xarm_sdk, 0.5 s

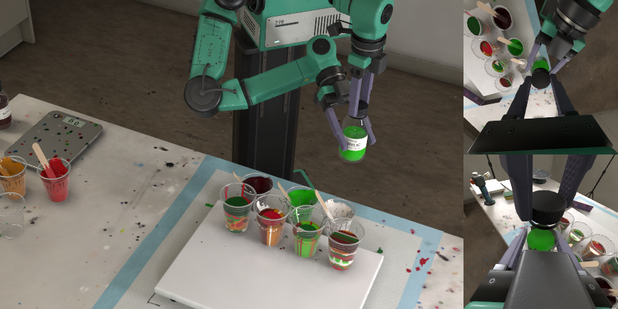R 495 -39 221, 88 2 -47, 3 -100 0, 56. L 479 -39 308, 1 1 -100, -56 83 0, 39. Camera 1638 -747 1264, -72 26 -64, 33 94 2
right.set_servo_cartesian([495.3, -38.7, 220.8, 179.5, -62.2, 2.1])
right.set_gripper_position(596)
left.set_servo_cartesian([478.8, -38.9, 307.8, 179.9, 0.5, -146.1])
left.set_gripper_position(415)

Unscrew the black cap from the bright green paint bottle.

right.set_servo_cartesian([495.6, -38.4, 221.1, 179.8, -62.3, 1.8])
right.set_gripper_position(487)
left.set_servo_cartesian([478.6, -39.0, 311.1, 179.7, -0.1, -99.4])
left.set_gripper_position(314)
